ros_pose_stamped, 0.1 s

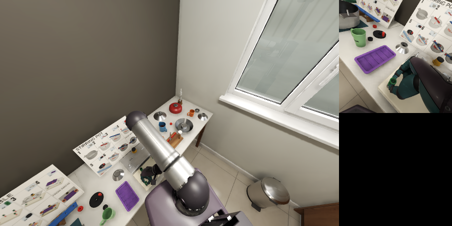R 284 164 81, -24 25 -94, 71 71 0, 7, tips 15 30 124, 15 60 126, 6 45 62, -10 43 56, -22 41 51. Base. Camera 15 118 988, 63 -32 -71, -46 -89 0
pose: {position: {x: 0.2845, y: 0.1642, z: 0.0815}, orientation: {x: -0.376, y: -0.909, z: -0.070, w: 0.163}}
gripper: {position: 0.0070}
thumb: {thumb_x: 0.0149, thumb_y: 0.0305, thumb_z: 0.1242}
index: {index_x: 0.0155, index_y: 0.0600, index_z: 0.1259}
middle: {middle_x: 0.0065, middle_y: 0.0449, middle_z: 0.0623}
ring: {ring_x: -0.0101, ring_y: 0.0431, ring_z: 0.0556}
little: {little_x: -0.0218, little_y: 0.0414, little_z: 0.0508}
base: {forward: 0.0000, left: 0.0000, turn_left: 0.000}

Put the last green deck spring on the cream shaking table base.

pose: {position: {x: 0.2797, y: 0.1659, z: 0.0719}, orientation: {x: -0.376, y: -0.909, z: -0.072, w: 0.163}}
gripper: {position: 0.0000}
thumb: {thumb_x: 0.0159, thumb_y: 0.0421, thumb_z: 0.1208}
index: {index_x: 0.0178, index_y: 0.0481, index_z: 0.1224}
middle: {middle_x: 0.0064, middle_y: 0.0449, middle_z: 0.0622}
ring: {ring_x: -0.0102, ring_y: 0.0434, ring_z: 0.0554}
little: {little_x: -0.0214, little_y: 0.0414, little_z: 0.0507}
